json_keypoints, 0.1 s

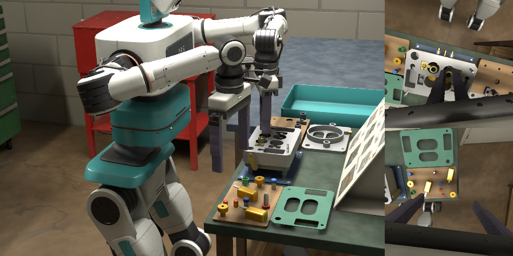R 411 -351 168, 0 0 -100, -15 -99 0, 128. L 409 -25 111, -1 1 -100, -42 91 1, 18. Base. Camera 826 -1628 794, -34 86 -38, 93 36 -4
{"right": {"points": [410.7, -351.3, 288.5, 422.5, -278.3, 168.5, 399.6, -424.5, 168.5]}, "left": {"points": [409.6, -26.1, 230.8, 400.9, -8.1, 111.1, 416.6, -42.2, 110.7]}, "base": [0.0, 0.0, 0.000]}

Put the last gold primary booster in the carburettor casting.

{"right": {"points": [410.6, -351.1, 288.6, 422.4, -278.0, 168.6, 399.5, -424.2, 168.6]}, "left": {"points": [409.6, -26.0, 225.9, 404.5, -16.0, 106.0, 412.9, -34.2, 105.8]}, "base": [0.1, 0.0, 0.000]}
